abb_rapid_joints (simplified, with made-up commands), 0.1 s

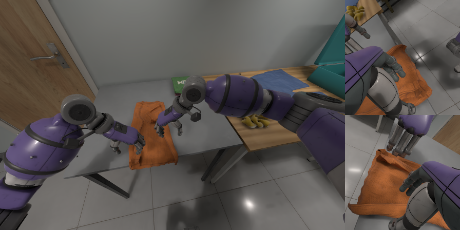R joints 95 44 -77 111 80 -66 -11, 442 -62 877, -7 -15 -99, 25 96 -16, 58, tips 15 10 125, 21 83 126, 4 83 125, -13 84 122. L joints 62 35 -33 115 74 -100 -37, 401 110 871, -4 17 -98, 6 98 17, 54, tips 15 -12 124, 21 -82 125, 4 -82 125, -13 -82 122. Torso joints 405. Base. Head -11 47. Camera 173 -16 1285, 67 -14 -73, -20 -98 0
T_ROB_R: MoveAbsJ [95.1,43.6,-76.5,111.3,80.3,-66.2,-10.7], v10, fine, tool0;
T_ROB_R: g_MoveTo 57.9;
T_ROB_R: Set_thumb [15.0,10.4,124.6];
T_ROB_R: Set_index [21.5,83.2,125.8];
T_ROB_R: Set_middle [3.7,83.4,125.4];
T_ROB_R: Set_ring [-12.8,84.0,121.6];
T_ROB_L: MoveAbsJ [61.6,34.6,-33.4,115.5,73.6,-99.6,-37.3], v10, fine, tool0;
T_ROB_L: g_MoveTo 54.3;
T_ROB_L: Set_thumb [14.6,-12.4,124.3];
T_ROB_L: Set_index [21.2,-81.6,125.2];
T_ROB_L: Set_middle [3.8,-81.7,125.2];
T_ROB_L: Set_ring [-13.0,-82.3,121.6];
Set_torso [405.4];
Set_base [0.0,0.0,0.0];
Set_head [-11.4,47.0];

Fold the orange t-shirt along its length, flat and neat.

T_ROB_R: MoveAbsJ [94.8,44.9,-76.4,112.7,83.6,-67.5,-16.9], v100, fine, tool0;
T_ROB_R: g_MoveTo 58.7;
T_ROB_R: Set_thumb [15.0,9.6,124.6];
T_ROB_R: Set_index [21.4,83.4,125.8];
T_ROB_R: Set_middle [3.7,83.6,125.5];
T_ROB_L: MoveAbsJ [61.7,34.6,-33.3,115.5,73.7,-99.7,-37.2], v20, fine, tool0;
T_ROB_L: g_MoveTo 54.7;
T_ROB_L: Set_thumb [14.7,-12.2,124.3];
T_ROB_L: Set_index [21.2,-81.8,125.2];
T_ROB_L: Set_middle [4.5,-82.0,125.2];
T_ROB_L: Set_ring [-12.9,-82.5,121.6];
Set_base [-0.1,0.0,0.0];
Set_head [-11.3,47.0];
